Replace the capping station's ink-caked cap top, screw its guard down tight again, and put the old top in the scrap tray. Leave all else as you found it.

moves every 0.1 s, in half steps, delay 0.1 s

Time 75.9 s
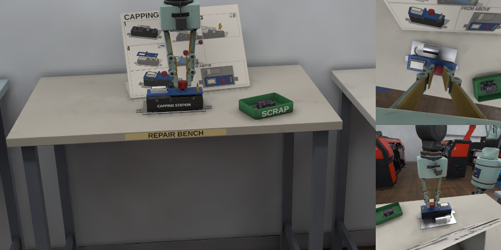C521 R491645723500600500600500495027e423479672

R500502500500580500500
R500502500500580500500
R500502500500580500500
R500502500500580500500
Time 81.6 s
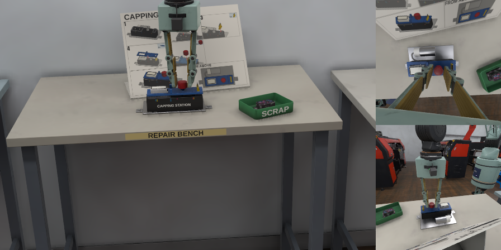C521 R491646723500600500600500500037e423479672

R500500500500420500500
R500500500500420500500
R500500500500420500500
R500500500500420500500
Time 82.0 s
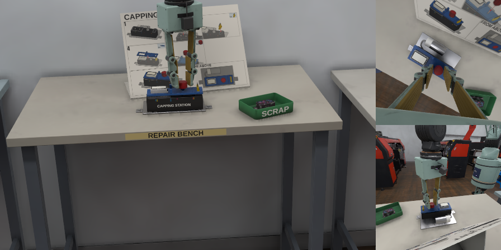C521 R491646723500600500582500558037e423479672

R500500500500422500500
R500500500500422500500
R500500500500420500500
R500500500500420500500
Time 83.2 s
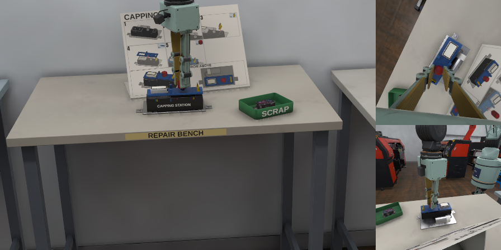C521 R491645722500600500466500594028e423479672

R500500500500578500500
R500500500500580500500
R500500500500580500500
R500500500500580500500
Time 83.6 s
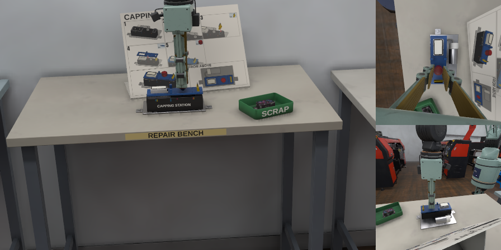C521 R491645722500600500525500597028e423479672

R500500500500580500500
R500500500500580500500
R500500500500580500500
R500500500500580500500
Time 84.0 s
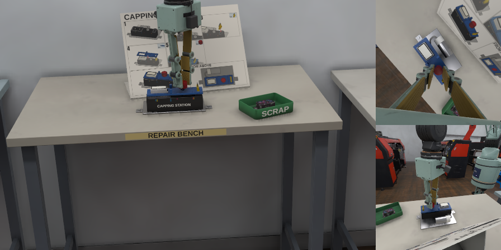C521 R491645723500600500576500565028e423479672

R500500500500578500500
R500500500500578500500
R500500500500580500500
R500500500500580500500
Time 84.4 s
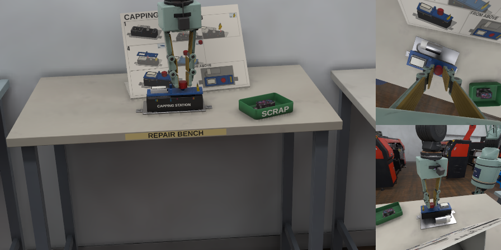C521 R491645723500600500599500510028e423479672

R500500500500580500500
R500500500500580500500
R500500500500578500500
R500500500500578500500
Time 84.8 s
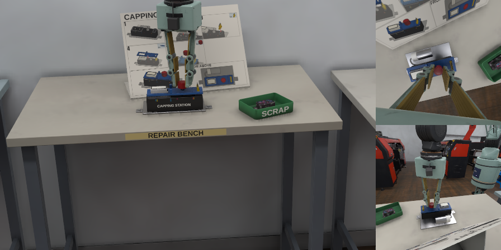C521 R491645723500600500588500452028e423479672

R500500500500580500500
R500500500500580500500
R500500500500580500500
R500500500500580500500
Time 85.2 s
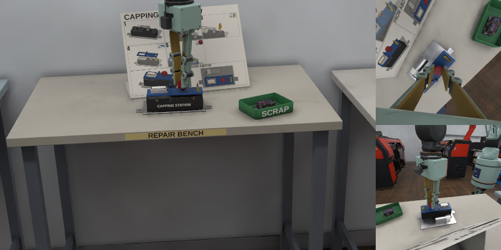C521 R491645723500600500544500410028e423479672

R500500500500580500500
R500500500500580500500
R500500500500578500500
R500500500500578500500
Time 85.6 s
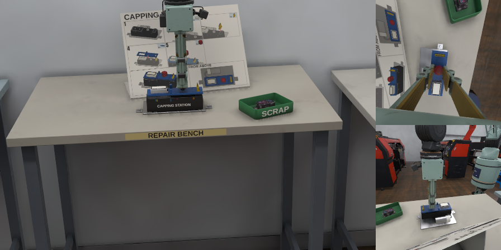C521 R491646723500600500486500401028e423479672

R500500500500580500500
R500500500500580500500
R500500500500580500500
R500500500500580500500
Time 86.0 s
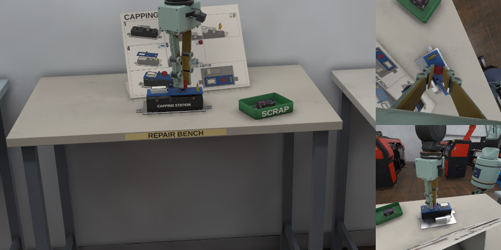C521 R491646722500600500432500427028e423479672

R500500500500580500500
R500500500500580500500
R500500500500578500500
R500500500500578500500
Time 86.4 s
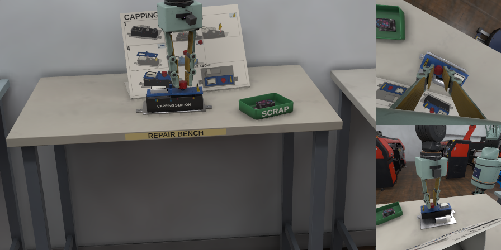C521 R491646722500600500402500479028e423479672

R500500500500580500500
R500500500500580500500
R500500500500580500500
R500500500500580500500
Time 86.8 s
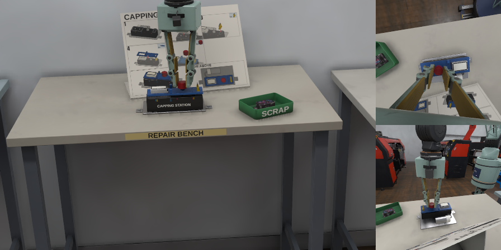C521 R491646722500600500408500538028e423479672

R500500500500574500500
R500500500500546500500
hold
hold
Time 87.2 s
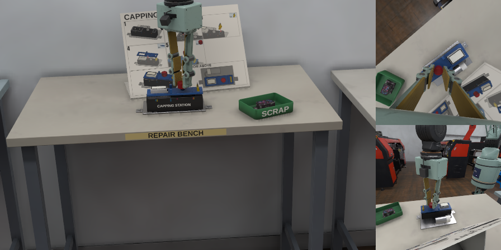C521 R491646722500600500427500568028e423479672

hold
R500500500500498500510
R500500500500492500508
R500500500500464500500
R500500500500436500500
